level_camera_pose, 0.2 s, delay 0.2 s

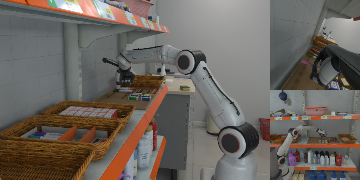R -98 311 1614, -23 94 27, 21 -22 95, 0, tips 24 52 155, 26 81 157, 9 62 94, -14 59 84, -30 58 76. Base. Camera 357, 0 19 98, 100 -1 0
R475578653477594527521478595000t500500500i500500500m500500500r500500500l500500500 B500500500

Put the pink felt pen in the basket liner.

R470574629481594527520476595000t501504498i501496498m500501497r499501497l500501498
